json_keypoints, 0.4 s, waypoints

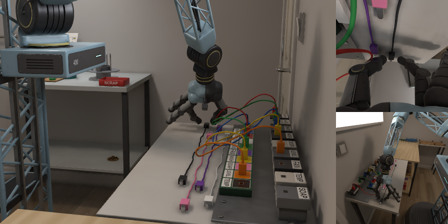R 544 192 35, -1 50 -87, -100 -3 0, 28, tips 0 -26 176, 30 125 157, 0 25 178, -30 125 157. Base. Camera 673 -1274 394, -17 96 -22, 98 18 0
{"arm": {"points": [545.2, 132.2, 138.7, 567.9, 192.8, 34.8, 519.7, 191.5, 34.7], "thumb": [0.0, -26.5, 176.3], "index": [30.3, 124.7, 156.8], "middle": [0.0, 25.0, 178.3], "ring": [-30.3, 124.9, 156.8]}, "base": [0.0, 0.0, 0.000]}

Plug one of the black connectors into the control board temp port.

{"arm": {"points": [545.5, 132.4, 126.2, 568.4, 192.8, 22.2, 520.1, 191.6, 22.1], "thumb": [0.0, -26.4, 176.4], "index": [30.3, 124.0, 157.3], "middle": [0.0, 24.7, 178.2], "ring": [-30.3, 125.2, 157.0]}}
